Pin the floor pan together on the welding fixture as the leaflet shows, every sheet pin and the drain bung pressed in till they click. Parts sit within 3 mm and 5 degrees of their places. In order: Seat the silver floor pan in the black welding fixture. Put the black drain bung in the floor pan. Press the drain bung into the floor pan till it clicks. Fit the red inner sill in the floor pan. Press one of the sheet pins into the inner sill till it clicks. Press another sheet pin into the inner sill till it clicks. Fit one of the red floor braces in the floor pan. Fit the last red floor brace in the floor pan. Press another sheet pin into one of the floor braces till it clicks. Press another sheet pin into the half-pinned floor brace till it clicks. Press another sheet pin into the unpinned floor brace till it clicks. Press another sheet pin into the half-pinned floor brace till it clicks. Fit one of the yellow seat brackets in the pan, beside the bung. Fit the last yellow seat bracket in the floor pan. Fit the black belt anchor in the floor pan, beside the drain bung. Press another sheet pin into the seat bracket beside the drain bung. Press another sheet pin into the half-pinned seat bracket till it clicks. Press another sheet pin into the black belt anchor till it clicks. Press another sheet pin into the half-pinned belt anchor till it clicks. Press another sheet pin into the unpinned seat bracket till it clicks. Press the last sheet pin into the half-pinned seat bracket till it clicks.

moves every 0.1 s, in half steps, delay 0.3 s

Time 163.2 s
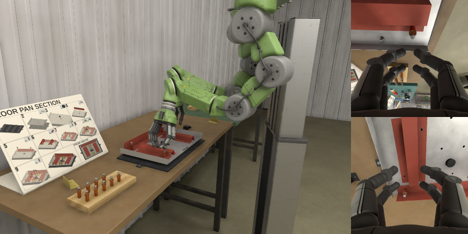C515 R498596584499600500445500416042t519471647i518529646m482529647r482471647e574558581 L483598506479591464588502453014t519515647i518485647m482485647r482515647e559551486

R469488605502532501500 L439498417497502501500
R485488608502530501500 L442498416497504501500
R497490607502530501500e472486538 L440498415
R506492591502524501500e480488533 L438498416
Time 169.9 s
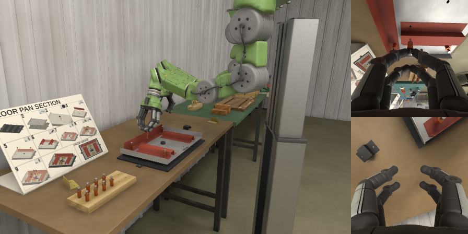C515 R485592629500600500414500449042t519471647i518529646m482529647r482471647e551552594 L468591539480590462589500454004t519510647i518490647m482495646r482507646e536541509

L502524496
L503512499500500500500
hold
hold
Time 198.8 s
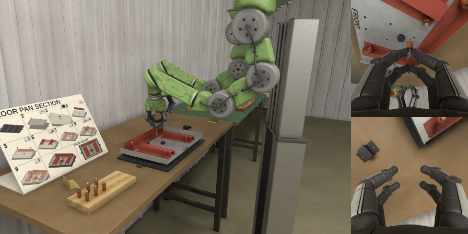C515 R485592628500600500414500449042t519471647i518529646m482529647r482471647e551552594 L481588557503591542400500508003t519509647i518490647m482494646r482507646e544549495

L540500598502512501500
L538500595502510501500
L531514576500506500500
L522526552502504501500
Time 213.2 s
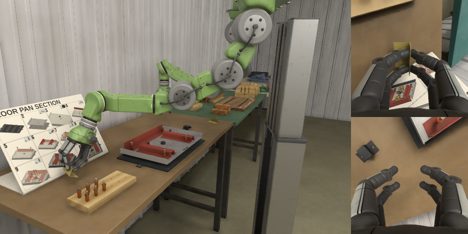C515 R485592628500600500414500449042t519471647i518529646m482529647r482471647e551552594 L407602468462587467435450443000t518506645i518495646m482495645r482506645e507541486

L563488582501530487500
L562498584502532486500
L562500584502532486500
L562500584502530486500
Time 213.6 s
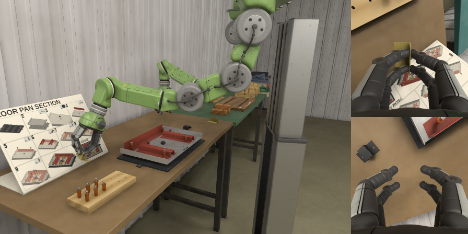C515 R485592628500600500414500449042t519471647i518529646m482529647r482471647e551552594 L416593481463589473424455453000t518506645i518495646m482494645r482506645e515543488

L564500585502530486500
L564500585502532486500
L564500585502532486500
L563498587502532486500
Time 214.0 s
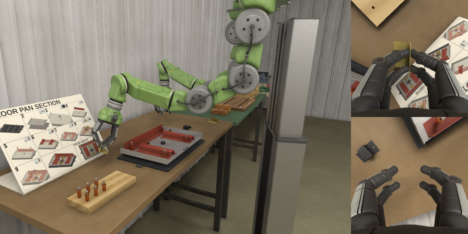C515 R485592628500600500414500449042t519471647i518529646m482529647r482471647e551552594 L429593499467593482412463472000t518506645i518495646m482494646r482506645e524546492

L563498587502532486500
L562500584503530484500
L562500584503530484500
L564500585502532486500
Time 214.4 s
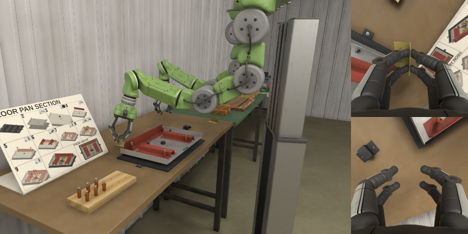C515 R485592628500600500414500449042t519471647i518529646m482529647r482471647e551552594 L442593518472596490404472494000t518506645i518495646m482494646r482506645e530547496

L564500585502532486500
L564500585502532486500
L562500584502532486500
L561504583502530486500
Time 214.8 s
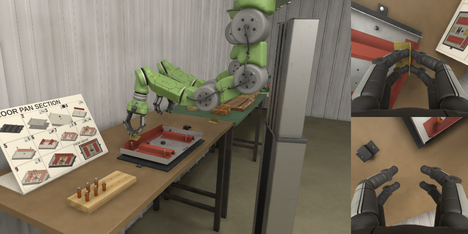C515 R485592628500600500414500449042t519471647i518529646m482529647r482471647e551552594 L457594539482598497403483518000t518506645i518495646m482494646r482506645e534545501

L557510577503528488500
L544530558502522490500
L528548535503514493500
L516556514t501484491m499525485r499477487
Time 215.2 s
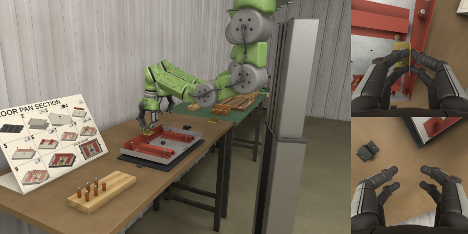C515 R485592628500600500414500449042t519471647i518529646m482529647r482471647e551552594 L469594555490600501408491537000t518506645i518495646m482494646r482506645e534543506

L505548503
L502528496
hold
hold
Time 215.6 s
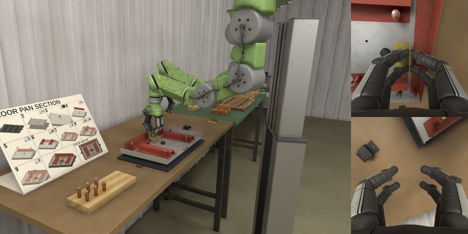C515 R485592628500600500414500449042t519471647i518529646m482529647r482471647e551552594 L474606563495600503411494545000t519506645i518495646m482494646r482506645e535546509

hold
hold
hold
hold
hold
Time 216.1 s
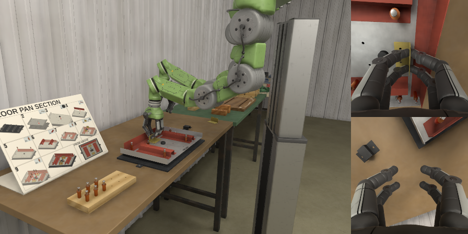C515 R485592628500600500414500449042t519471647i518529646m482529647r482471647e551552594 L474607562495600503411494545000t519506645i518495646m482494646r482506645e535546509

L504502500497502497500
L505504503496502494500
L504506502
L501506498499500497500
L502504496
L502502496
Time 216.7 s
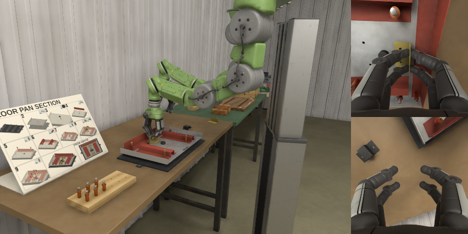C515 R485592628500600500414500449042t519471647i518529646m482529647r482471647e551552594 L474607563497600502411497546000t519506645i518495646m482494646r482506645e534545510

hold
hold
Li499526484m499526484r499477487
hold
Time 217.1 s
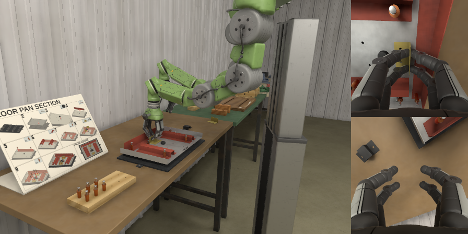C515 R485592628500600500414500449042t519471647i518529646m482529647r482471647e551552594 L474609563498600501411498546000t519506645i518495646m482494646r482506645e533545510

Lt500488494i499520489m499520489r499482491
Lt500496498i500507497m500507497r500494497
Lt500501500i500499500m500499500r500501500
Lt500501500i500499500m500499500r500501500
Lt500502500i500499500m500498500r500501500
Lt500502500i500498500m500498500r500502500
Lt500503499i500498499m500497499r500503499
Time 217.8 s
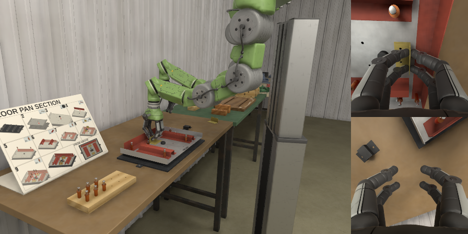C515 R485592628500600500414500449042t519471647i518529646m482529647r482471647e551552594 L474609563498600501411498546000t519508645i518493646m482493646r482508645e533545510

Lt500502500r500502500
Li500496500m500496500r500503501
Lt500502501i500496501
L503496499t500502501i500496501m500497501r500503501
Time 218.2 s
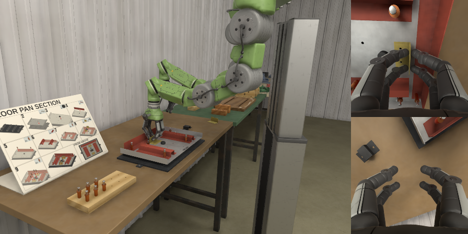C515 R485592628500600500414500449042t519471647i518529646m482529647r482471647e551552594 L474609563498600501411498546003t519510645i518491646m482490646r482510645e533545510

L503484499t500502501
L501472498
L502466496
L503466497
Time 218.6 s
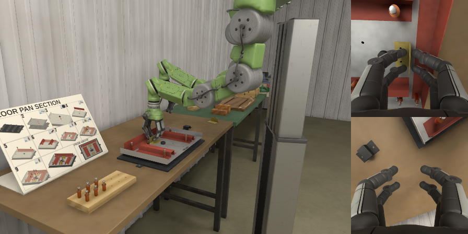C515 R485592628500600500414500449042t519471647i518529646m482529647r482471647e551552594 L474608563498600501411498546009t519513646i518487646m482487646r482513646e533545510

L503478497
hold
L501500498
hold
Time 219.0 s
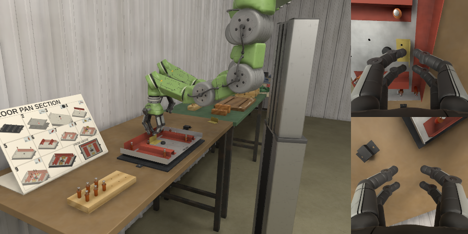C515 R485592628500600500414500449042t519471647i518529646m482529647r482471647e551552594 L474602563498600501411497546011t519513646i518486646m482486646r482514646e533544510

R503494499 L500494496
R508476506 L500476487500498500500
R519462516t500504500i500498500m500497500r500503500 L497458472500494500500
R543476540500498500500t500509500i500492500m500491500r500508500 L492464441500484500500
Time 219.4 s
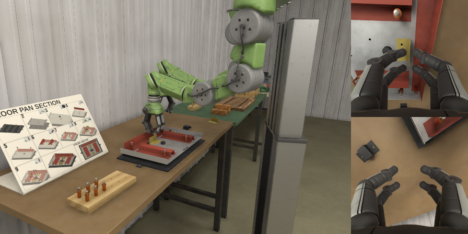C515 R485592628500600500414500449042t519471647i518529646m482529647r482471647e551552594 L474601563498600501411498546011t519513646i518486646m482486646r482514646e533543511

R564498561500496500500t500512500i500489500m500488500r500512500 L485480409500476500500
R574512569500494500500t500506500i500489500m500493500r500510500 L481490394498474499500
R577514571501494498500t500505500i500496500m500494500r500505500 L479494393499472497500
R579516567501494498500m500498500 L479496393499472497500
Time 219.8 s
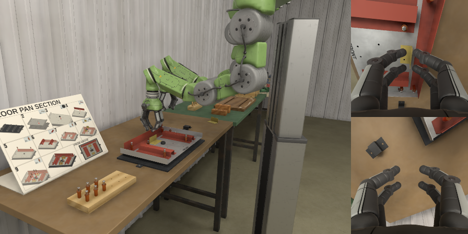C515 R491588635499600500414499448032t519477647i518525646m482524647r482475647e553549595 L473595554498600501408498538011t519513646i518486646m482486646r482514646e534542507

R581516562t500508498i500493498m500490497r500509497 L479496393498472499500
R585516559503496499500t500501500i500498500m500498500r500501500 L480494391498472499500
R588516556503494499500 L482494392498472499500
R593514552501494498500m500503501r500497501 L482494392498474499500
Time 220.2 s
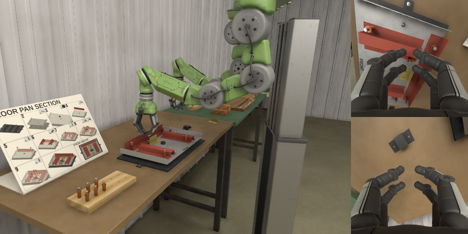C515 R508591650499600499417499445019t519484647i518518646m482517647r482483647e559551598 L468594531499600501402499518011t519513646i518486646m482486646r482514646e537543497

R594514548501496498500 L480496396498474499500
R594516544503496499500 L481494412498476499500
R595516542503494499500 L487496432498482499500
R598516536501494498500 L493498462
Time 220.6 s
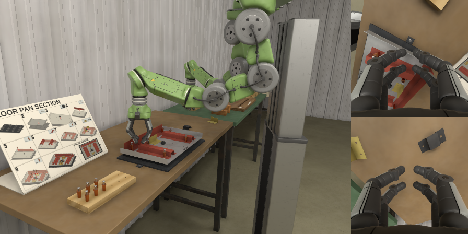C515 R527594663499600499419499441015t519485647i518516646m482515647r482484646e565552599 L464593508500600501400500498011t519513646i518486646m482486646r482514646e538543490

R599516533501496498500 L500498487
R601516529501496498500
R596516525501494498500
R576522517
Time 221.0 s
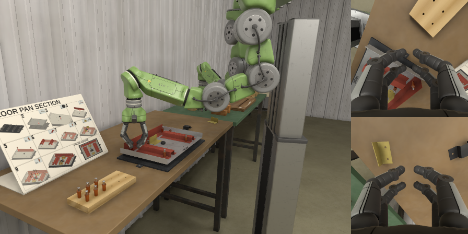C515 R550599673499600500421499438016t519484647i518516646m482516647r482484646e571553600 L461592496500600500401500487011t519513646i518486646m482486646r482514646e537542487

R550526510501498498500 L501500498500498500500
R526518505
Re501482494
Re500480496 Le500502500
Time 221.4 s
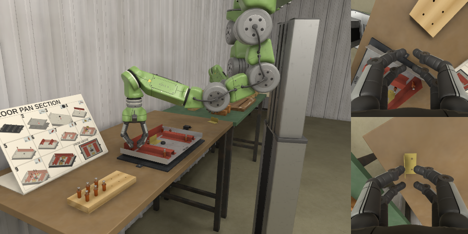C515 R566603677499600499423499436016t519484647i518516646m482516647r482484646e574553602 L462592496500600500401500487011t519513646i518486646m482486646r482514646e537542487

hold
hold
R501522498502502501500
R497542501
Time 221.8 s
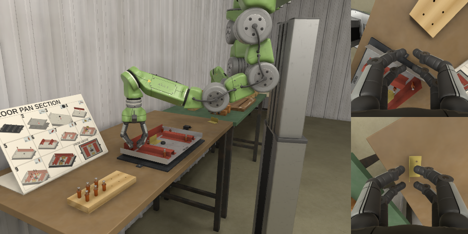C515 R568604678500600500423500436016t519484647i518516646m482516647r482484646e574552602 L461592496500600500401500487011t519513646i518486646m482486646r482514646e537542487

R497542501500502500500
R500532500
R503524499
R503514499
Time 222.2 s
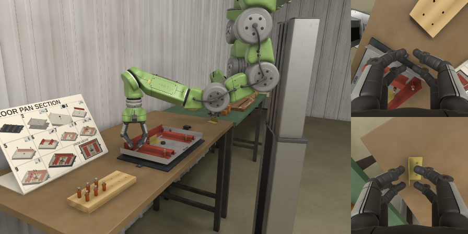C515 R567610678500600500423500436016t519484647i518516646m482516647r482484646e574553601 L462592496500600500401500487011t519513646i518486646m482486646r482514646e537543487

R501506498
R502502496
hold
Rt500504499i500498500m500497500r500502500
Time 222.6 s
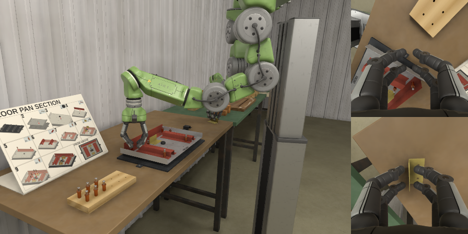C515 R567615678500600500422500437016t519484647i518516646m482516647r482484646e574554602 L462592496500600500401500487011t519513646i518486646m482486646r482514646e537542487

Rt500506499i500496500m500495500r500504500
Rt500505500i500496500r500504500
Rt500504500i500496500m500495500r500504500
Rt500504500i500496500m500495500r500505500
